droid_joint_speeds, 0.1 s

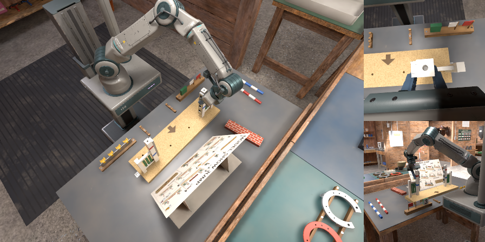R joints -52 52 -53 86 39 93 171, 503 201 945, -50 0 -87, -1 100 0, 31. Torso joints 501. Base. Camera 813 -242 1686, -36 34 -87, 73 69 -3

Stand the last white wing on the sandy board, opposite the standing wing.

[-0.04, 0.00, -0.02, 0.01, -0.03, -0.03, 0.01, 0.49, 0.000, 0.000, 0.000, 0.00]
